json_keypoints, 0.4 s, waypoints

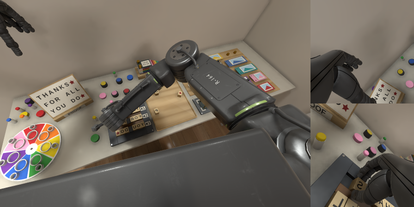R 387 118 33, 0 -1 -100, 99 12 0, 23, tips 13 21 105, 20 57 105, 6 57 105, -8 36 47, -18 35 43. L 482 261 393, 0 0 -100, -100 0 0, 81, tips 13 10 103, 18 -89 104, 3 -90 105, -11 -90 102, -24 -88 86. Base. Head -13 61. Camera 117 -12 587, 47 -11 -88, -22 -98 0
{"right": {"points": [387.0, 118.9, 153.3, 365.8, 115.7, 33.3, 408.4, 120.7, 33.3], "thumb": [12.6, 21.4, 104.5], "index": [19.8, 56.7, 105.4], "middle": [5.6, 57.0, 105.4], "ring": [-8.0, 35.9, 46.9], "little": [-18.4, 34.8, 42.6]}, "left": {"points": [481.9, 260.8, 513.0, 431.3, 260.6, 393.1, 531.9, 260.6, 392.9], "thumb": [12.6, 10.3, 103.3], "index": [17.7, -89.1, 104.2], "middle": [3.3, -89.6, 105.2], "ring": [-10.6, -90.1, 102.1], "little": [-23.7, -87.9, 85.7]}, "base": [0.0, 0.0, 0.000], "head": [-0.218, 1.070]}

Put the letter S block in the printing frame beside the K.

{"right": {"points": [386.9, 117.8, 171.2, 362.2, 114.1, 51.3, 411.5, 120.1, 51.2], "thumb": [12.6, 17.8, 104.5], "index": [19.9, 60.8, 105.4], "middle": [5.6, 61.0, 105.4], "ring": [-8.1, 35.3, 46.8], "little": [-18.2, 34.8, 42.5]}, "left": {"points": [481.8, 260.7, 513.1, 431.4, 260.7, 393.1, 532.0, 260.7, 393.0]}}
